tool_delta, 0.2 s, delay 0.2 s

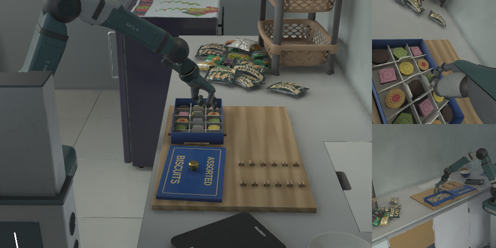R 34 705 1523, -14 99 -6, 90 16 40, 0, tips 33 78 95, 29 110 121, 5 41 64. Base. Camera 783, 0 44 90, 100 1 0

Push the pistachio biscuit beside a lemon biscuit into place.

R504504525500500499500t500500500i501499501m500500500 B500500500
